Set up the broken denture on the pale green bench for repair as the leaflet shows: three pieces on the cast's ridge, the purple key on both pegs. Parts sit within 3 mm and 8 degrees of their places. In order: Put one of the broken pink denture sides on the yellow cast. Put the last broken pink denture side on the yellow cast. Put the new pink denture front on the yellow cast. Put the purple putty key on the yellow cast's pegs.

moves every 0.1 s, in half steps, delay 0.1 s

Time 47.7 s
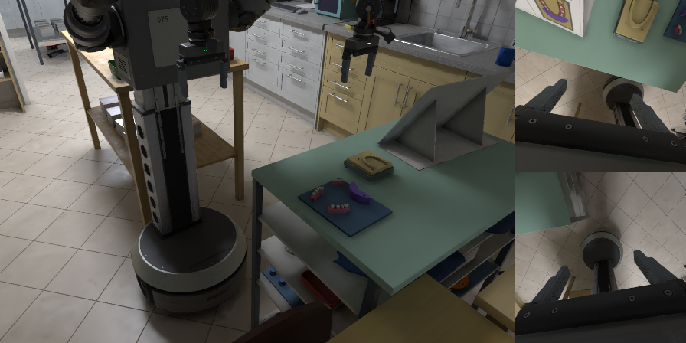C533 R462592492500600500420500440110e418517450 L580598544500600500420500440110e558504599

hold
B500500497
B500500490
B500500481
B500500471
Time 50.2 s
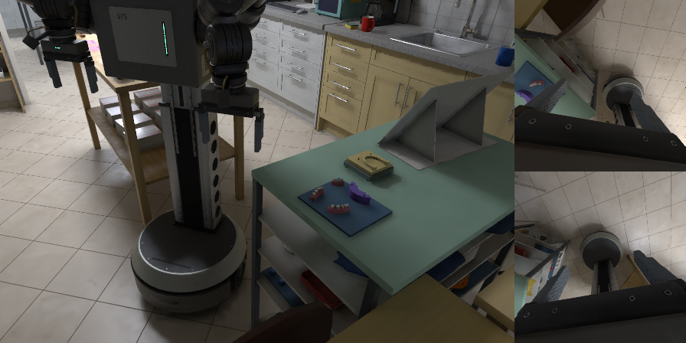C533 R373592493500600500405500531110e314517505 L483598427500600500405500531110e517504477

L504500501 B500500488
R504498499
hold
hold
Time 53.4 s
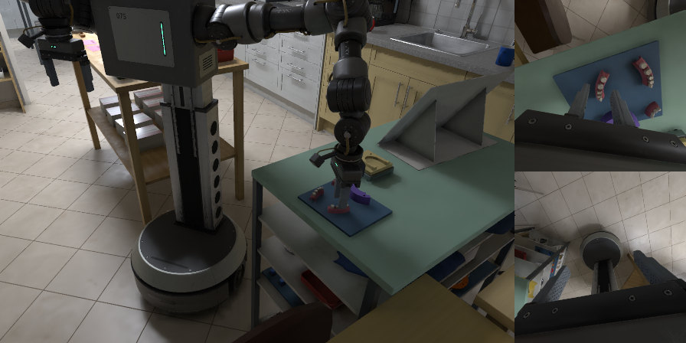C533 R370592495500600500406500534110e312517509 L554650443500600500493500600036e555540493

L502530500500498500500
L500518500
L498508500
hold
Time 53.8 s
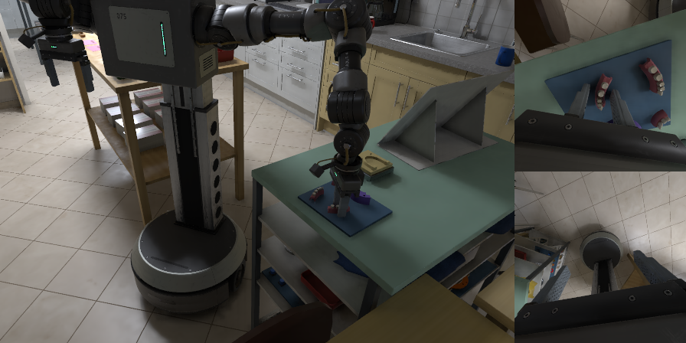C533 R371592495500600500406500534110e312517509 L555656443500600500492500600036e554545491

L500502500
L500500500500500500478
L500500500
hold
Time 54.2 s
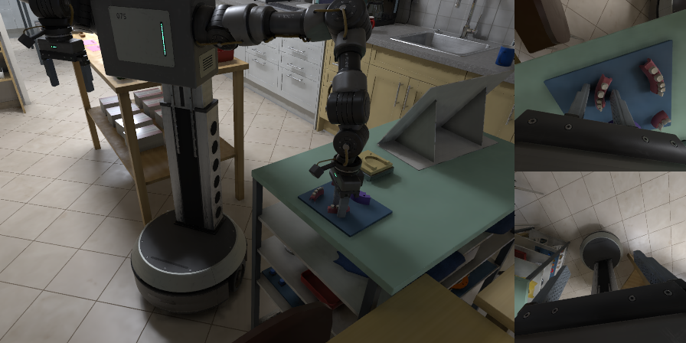C533 R371592495500600500406500534110e312517509 L554656443500600500492500600036e554545490

hold
hold
L500500500500500500494
hold
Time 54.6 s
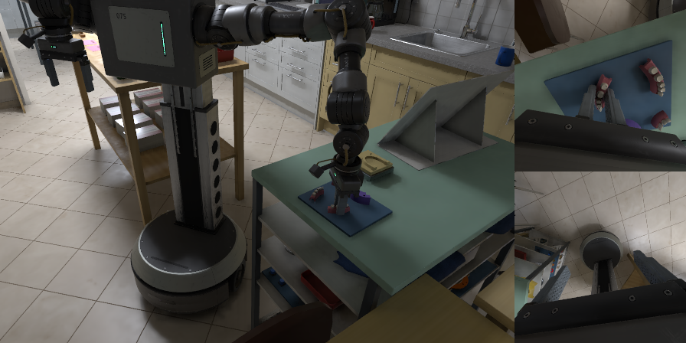C533 R370592495500600500406500534110e312517509 L554656443500600500492500600017e554545490

hold
L500492500
L500482500
L500464500
L501446504500498500500e502464516
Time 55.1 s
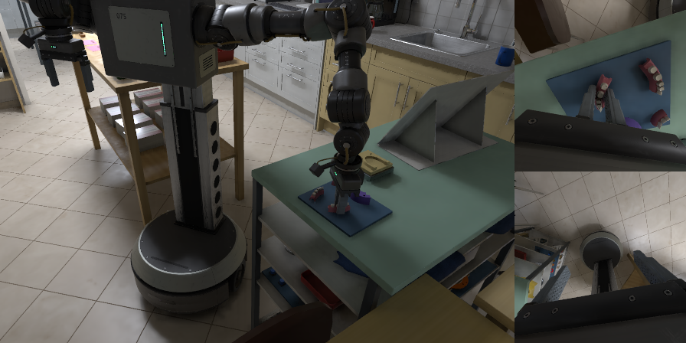C533 R371592495500600500406500534110e312517509 L554654443500600500492500600017e555544491

L507438513500488500500e504456524
L517440527500472500500
L533464549500446500500
L548488568502424500500
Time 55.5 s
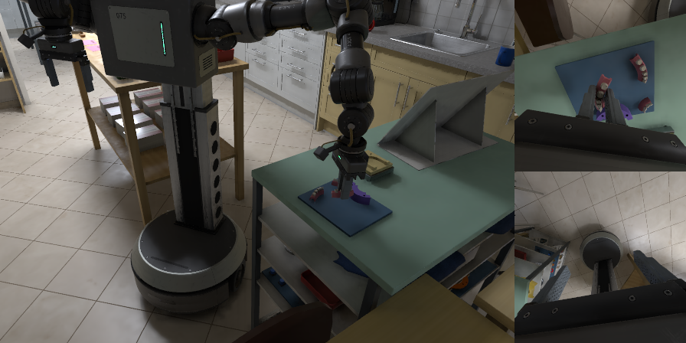C533 R370592495500600500406500534110e312517509 L556642445500600499482501598017e556536497

L557500578502412501500
L559500584500408500500
L559500584500406500500
L559500586502404500500
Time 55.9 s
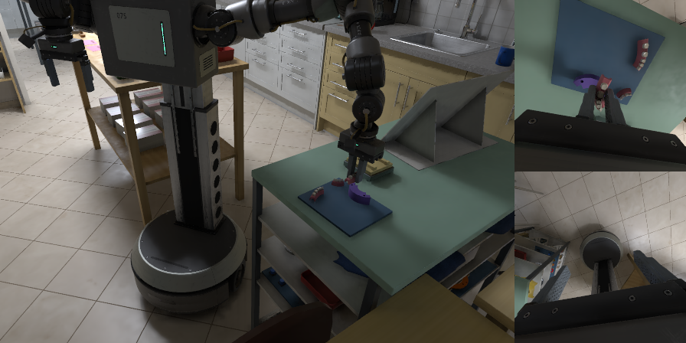C533 R371592495500600500406500534110e312517509 L568641461500600499428500569017e560531510

L559498586502404500500
L561498586500406500500
L561500584500406500500
L559500584500406500500
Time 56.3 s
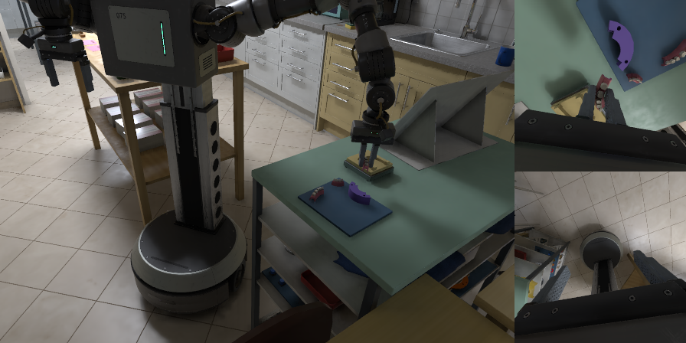C533 R370592495500600500406500534110e311517509 L580641479500600500400500506017e562527521

L556498583500408500500
L553498577500414500500
L542500558500436500500
L525502535502460500500
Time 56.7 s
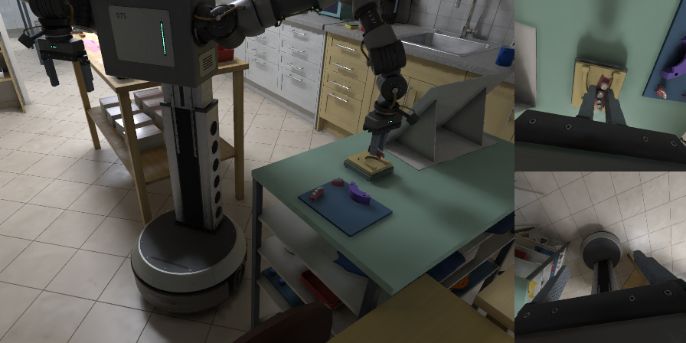C533 R370592495500600500406500534110e312517509 L592641497500600500419500442017e564527533

L510512516502480500500
L503522503
L500516498
hold
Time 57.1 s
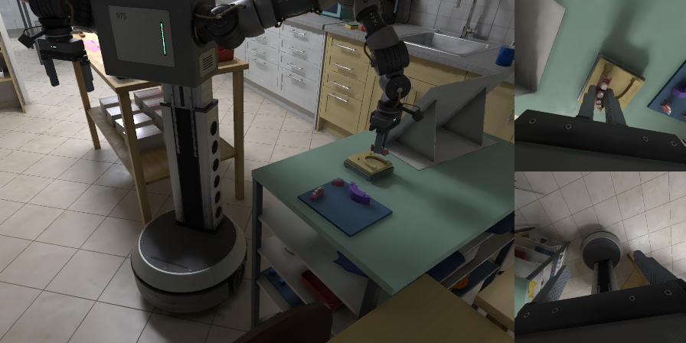C533 R370592495500600500406500534110e312517509 L596643502500600500431500427017e565529535

hold
hold
hold
L500500500
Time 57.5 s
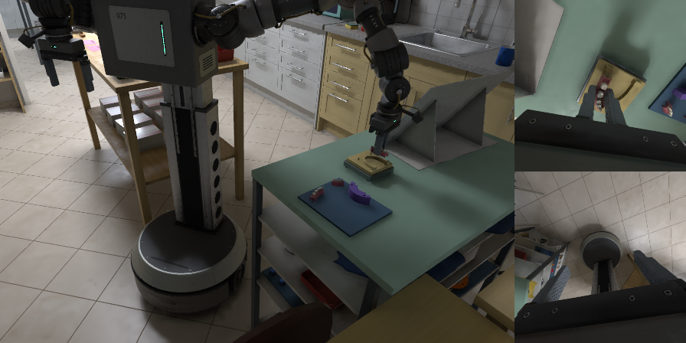C533 R370592495500600500406500534110e312517509 L596644502500600500431500427017e565529535

L500502500
L500508500
L498512500
L498514500
L500514500
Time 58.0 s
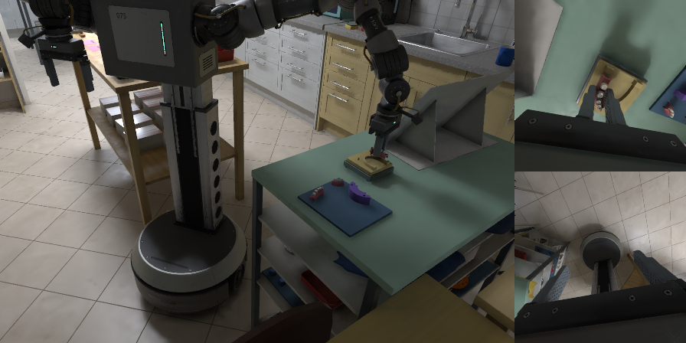C533 R371592495500600500406500534110e312517509 L596646502500600500431500427017e565530535

L500514500
L500512500
L501508498
L501506498500502498500
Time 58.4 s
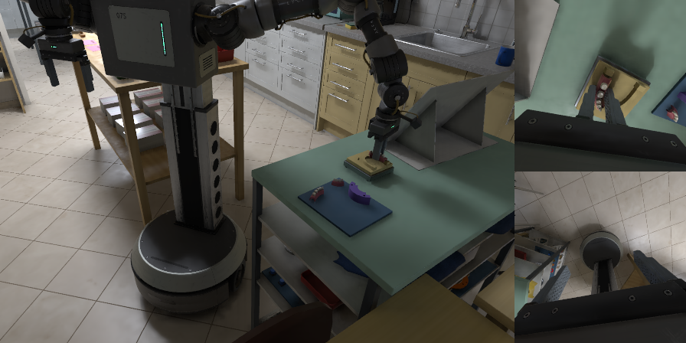C533 R371592495500600500406500534110e312517509 L596649501500600500431500427017e566533534

L502504500
L502502500500502500500
hold
hold
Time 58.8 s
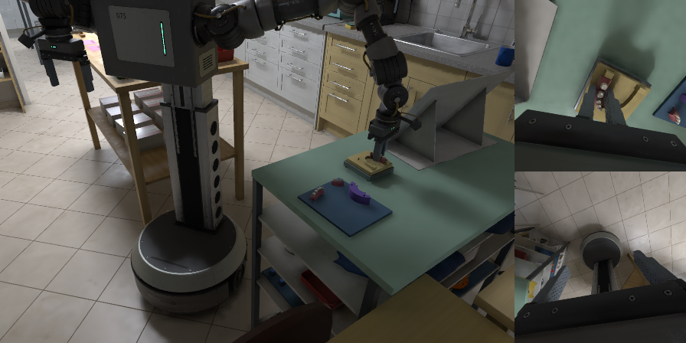C533 R370592495500600500406500534110e312517509 L596650501500600500430500428017e566533533

L500500500500500500515
L500500500500500500511
hold
hold
L500498500
